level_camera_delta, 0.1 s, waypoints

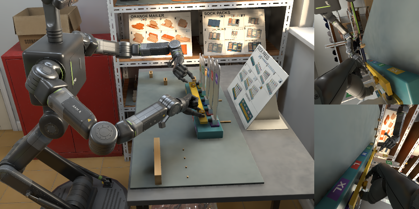R 166 722 1220, 85 51 13, -15 0 99, 25, tips 15 19 124, 15 75 125, 6 43 74, -10 40 66, -21 39 60. L 142 693 1521, 68 50 -54, 62 0 78, 25, tips 15 -19 124, 15 -75 125, 7 -44 74, -10 -40 66, -22 -39 59. Base. Camera 807, -2 48 87, 100 4 0

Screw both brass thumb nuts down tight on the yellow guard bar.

R502498498501464500501t500499499i500499500m500500500r500500500l500500500 L500500499500499499501t500500500i500500500m500500500r500500499l501500500 B500500500
